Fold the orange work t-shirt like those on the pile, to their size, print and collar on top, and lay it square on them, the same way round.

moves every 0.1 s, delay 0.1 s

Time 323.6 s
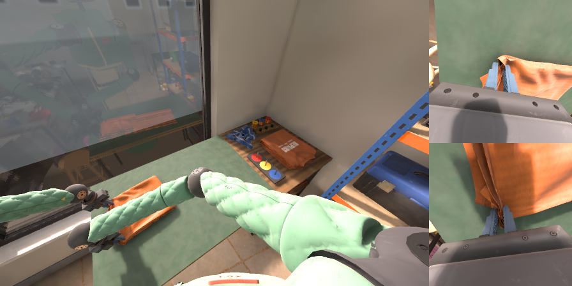C543 R391718303521596517575474561013e496631330 L356718348522596518574471560012e318575252 E488543

R505501502 L504499501
R504501501
R503501500500501500497 L503499500
hold
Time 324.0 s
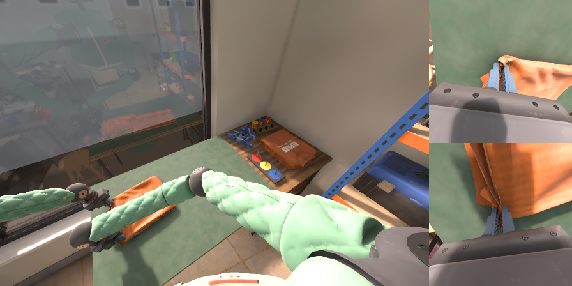C543 R392718304520597517575474561009e497631331 L357718348523595518574470560008e318575253 E488543

R503501500
hold
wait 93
R501501499500500500507
R501501498
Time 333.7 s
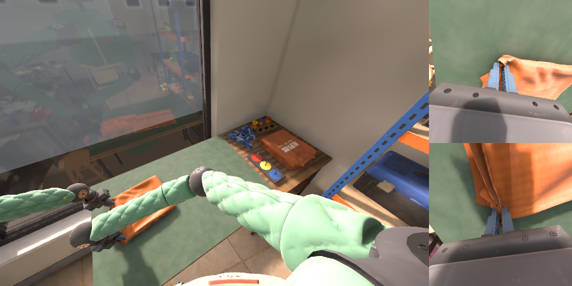C543 R392718304520597517575474561008e498631331 L357718348523595518574470560008e318575253 E488543

R501500498
hold
R501499500502499502497
R502499500504498505500
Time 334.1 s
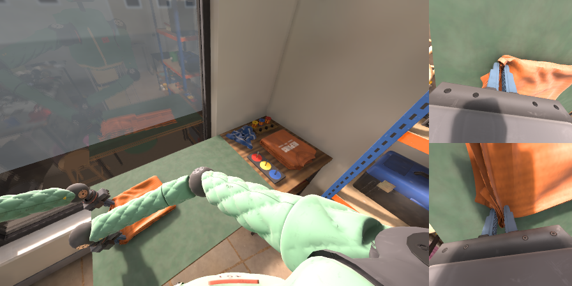C543 R392718304520596517575474561015e497631331 L357718348524595518574470560008e318575252 E488543

R501499501506497507500
R501499501507497509500
R501499501508497510500
R500499501509497512500 L502499499
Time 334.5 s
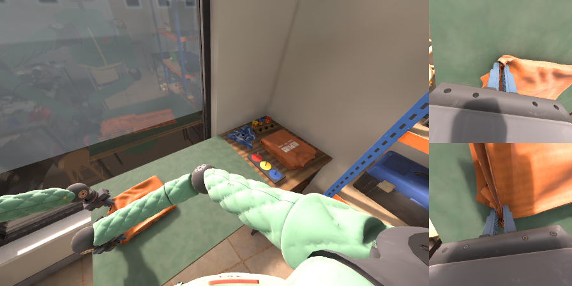C543 R392718304509596526575476561013e500630333 L357718348523595518574470560008e318575252 E488543

R500499501510497512503
R500499501511496513500
R500499501510496513500
R500498501510497512500
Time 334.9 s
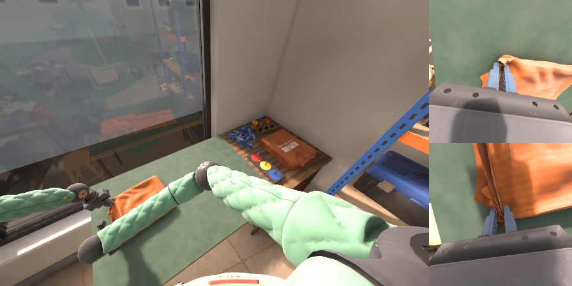C543 R391717305491591540576481562016e503629337 L357718348523595518574470560008e318575252 E488543

R500499501509498511497
R500499501508498510500
R500499501507498509509
R500499500506499507500
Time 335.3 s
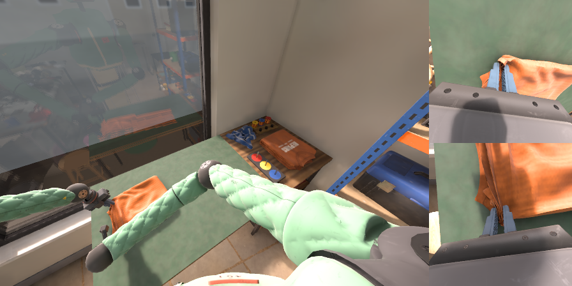C543 R391717305476583550577484562013e506629338 L357718348523595518574470560008e318575252 E488543

R501500500
hold
hold
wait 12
R501500500501499500495
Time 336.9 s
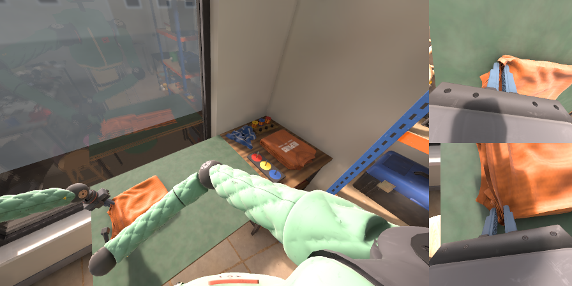C543 R390717305473580553577485562015e506629338 L357718348523595518574470560008e318575252 E488543

R502500501501500500493
R502501501501500499500
R502501501501500499495
R502502501501500499500
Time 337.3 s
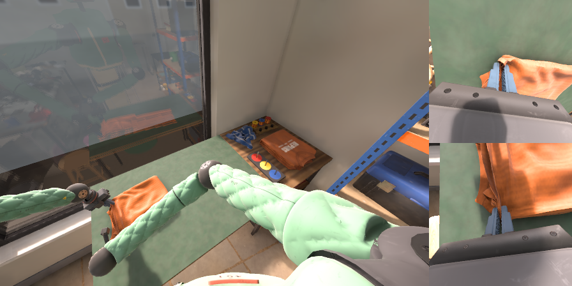C543 R390717305473580554577484562005e506629338 L357718348523595518574470560008e318575253 E488543

R502502501501500499500
hold
R502502501500500499500
hold
hold
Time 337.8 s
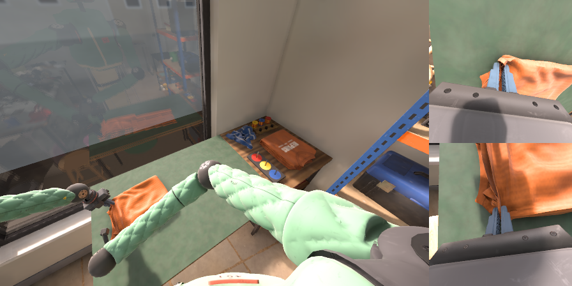C543 R391717306474579555576482562005e505629338 L357718349523595518574470560008e318576253 E488543

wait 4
R501499501500500500510
R499497502499500501520
R498496501
R498495499499500501519
R498494498
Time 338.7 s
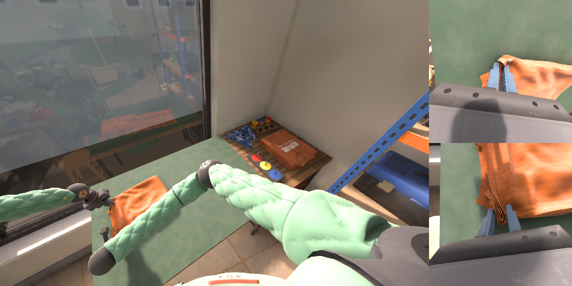C543 R390716306473580554576484562025e506629339 L357718348524595518574470560008e318575252 E488543

R499496498499500501509
R499497497
R499499497499500501510
R498499498499500502500
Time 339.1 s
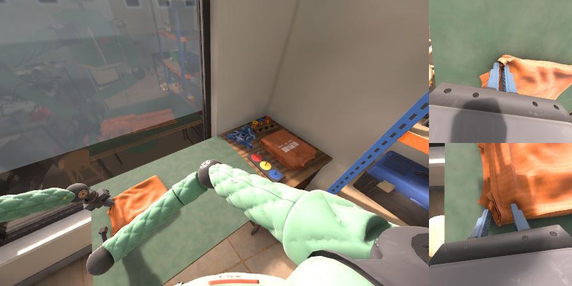C543 R389715305472580553577485563044e506629339 L357718348523595518574470560008e318575252 E488543

R499499498
R500499498
hold
R501500500
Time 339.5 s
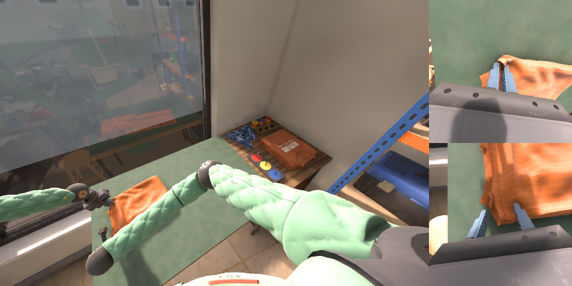C543 R388715305471580552577487563054e506629338 L357718348523595518574470560008e318575252 E488543

R501500500
R501502499
R501503499
R501504499
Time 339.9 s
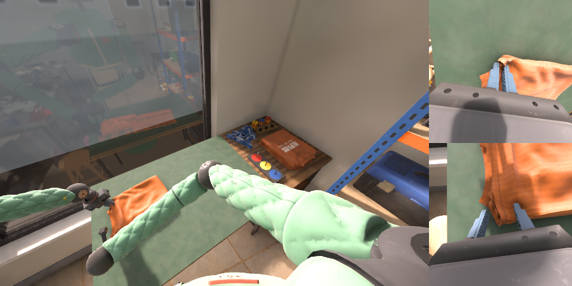C543 R388716305471580552577487563054e506629338 L357718348523595518574470560008e318575252 E488543

R501503499
R501502499
R501501499500500499500
hold
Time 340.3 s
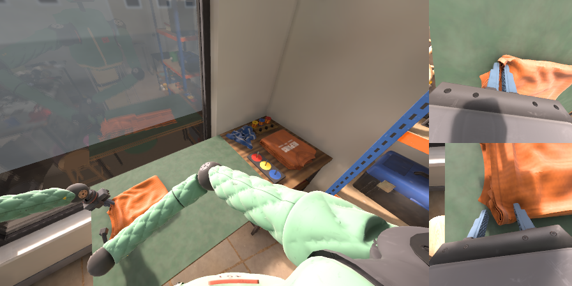C543 R388717305471580552577487563054e506630337 L357718348523595518574470560008e318575252 E488543

R501502499500500500500
hold
hold
hold
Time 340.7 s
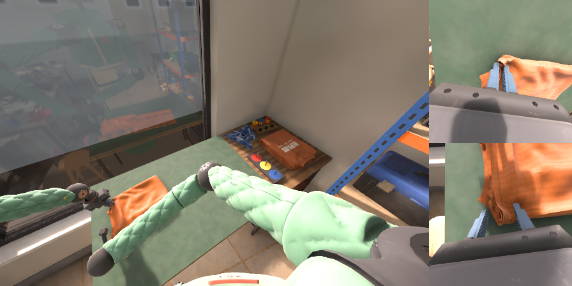C543 R388717305471580553577487563053e505630337 L357718349523595518574470560008e318576253 E488543

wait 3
R502502500501500498493
R503502501501500497486
R504502503502500497500
R505501503502500497493
R506502504503500496500
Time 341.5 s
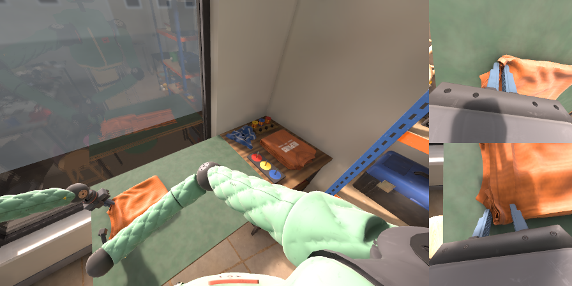C543 R388717305473580554576484562040e504630337 L357718349524595518574470560008e318576253 E488543

R505502503503500496494
R506502504504501495500
R505501503503501496493
R506502504502500497500
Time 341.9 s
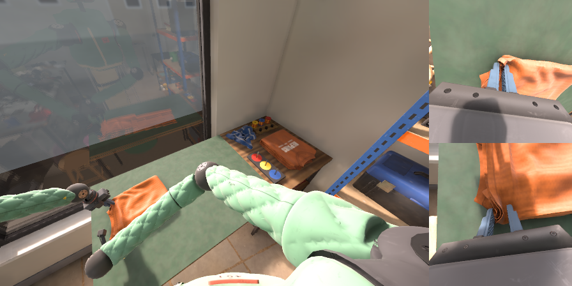C543 R389717306477578558575477561028e502629336 L357718349523595518574470560008e318576253 E488543

R505501503501500499493
R505501504500500499500
R505501503500500499494
R505500503
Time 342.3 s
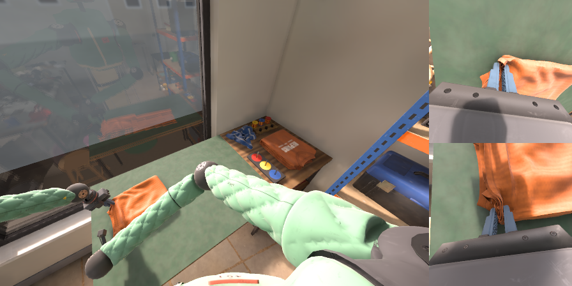C543 R391717307479578559575474561015e502628337 L357718349523595518574470560008e318576253 E488543

R505500502499500500495
R504500502499500500495
R503501501
hold
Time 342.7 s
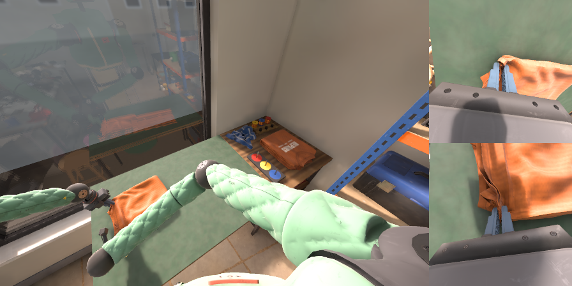C543 R392717308479578559575474561007e503628338 L357718349523595518574470560008e318575253 E488543

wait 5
R502498500 L502495500500500501500
R502494501499500501500 L502491500
R503489502498500502500 L503487500500499502495
R504486502498500502500 L503485501
